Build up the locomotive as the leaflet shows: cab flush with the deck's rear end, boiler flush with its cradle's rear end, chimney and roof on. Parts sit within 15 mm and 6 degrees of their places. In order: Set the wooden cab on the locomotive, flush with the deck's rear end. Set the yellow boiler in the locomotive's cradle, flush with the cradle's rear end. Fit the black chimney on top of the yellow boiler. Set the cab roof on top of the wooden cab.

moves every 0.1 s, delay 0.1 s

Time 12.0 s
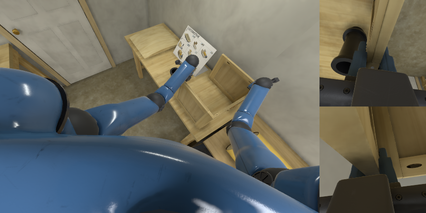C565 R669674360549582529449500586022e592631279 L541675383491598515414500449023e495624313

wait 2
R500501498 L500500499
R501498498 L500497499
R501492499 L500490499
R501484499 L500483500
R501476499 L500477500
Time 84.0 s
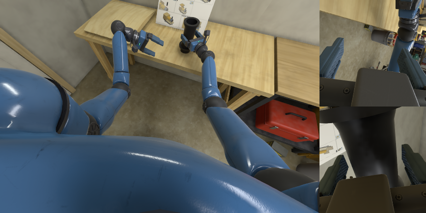C565 R548619439463500593407500463094e563617304 L499619401586551501550415482094e451624328

R497499508500500500460
R499499503500500500460
R500499501500500500490
R500499500500500500490
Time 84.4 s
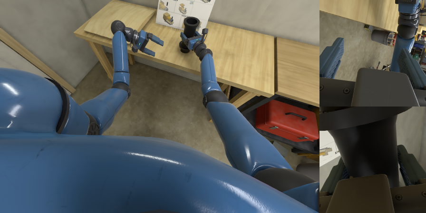C565 R546619443463500593407500463079e562611309 L499619401586551501550415482094e451624328

R500499500500500500490
R500498500
R500496499
R501491498
R502485495
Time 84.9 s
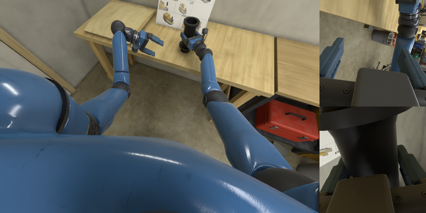C565 R546619443463500593407500463079e562611308 L499619401586551501550415482094e451624328

R504481490
R506479486
R508482483
R508486483
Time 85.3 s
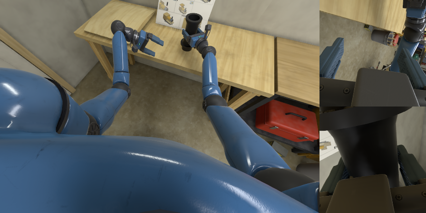C565 R548612439463500593407500463079e563616305 L499619401586551501550415482094e451624328

R506490487
R504492492
R501496496
hold
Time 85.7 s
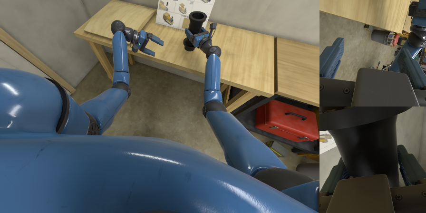C565 R551608433463500593407500463079e564621300 L499619401586551501550415482094e451624328

hold
hold
B500498499
B500495495
B499491490
